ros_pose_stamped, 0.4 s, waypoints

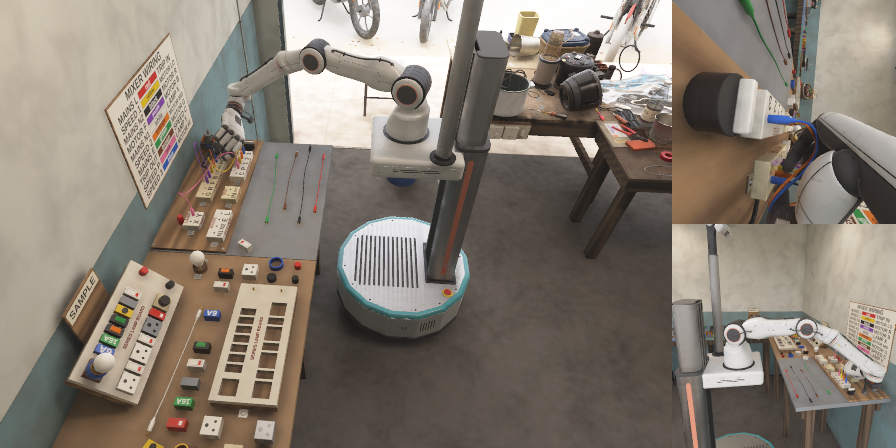R 791 33 57, 59 58 -56, -64 76 12, 9, tips 25 45 155, 25 89 157, 9 62 103, -14 57 89, -31 56 81. Base. Camera 200 1439 1132, 6 -70 -71, -100 -8 0
pose: {position: {x: 0.7913, y: 0.0329, z: 0.0574}, orientation: {x: -0.275, y: 0.838, z: 0.210, w: 0.421}}
gripper: {position: 0.0091}
thumb: {thumb_x: 0.0245, thumb_y: 0.0448, thumb_z: 0.1548}
index: {index_x: 0.0251, index_y: 0.0886, index_z: 0.1566}
middle: {middle_x: 0.0086, middle_y: 0.0618, middle_z: 0.1035}
ring: {ring_x: -0.0140, ring_y: 0.0575, ring_z: 0.0887}
little: {little_x: -0.0306, little_y: 0.0564, little_z: 0.0813}
base: {forward: 0.0000, left: 0.0000, turn_left: 0.000}

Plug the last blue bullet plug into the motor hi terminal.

pose: {position: {x: 0.7255, y: -0.0165, z: 0.1157}, orientation: {x: -0.271, y: 0.846, z: 0.195, w: 0.416}}
gripper: {position: 0.0089}
thumb: {thumb_x: 0.0250, thumb_y: 0.0447, thumb_z: 0.1549}
index: {index_x: 0.0241, index_y: 0.0886, index_z: 0.1566}
middle: {middle_x: 0.0086, middle_y: 0.0618, middle_z: 0.1055}
ring: {ring_x: -0.0139, ring_y: 0.0573, ring_z: 0.0931}
little: {little_x: -0.0298, little_y: 0.0551, little_z: 0.0849}
base: {forward: -0.0001, left: 0.0000, turn_left: 0.000}
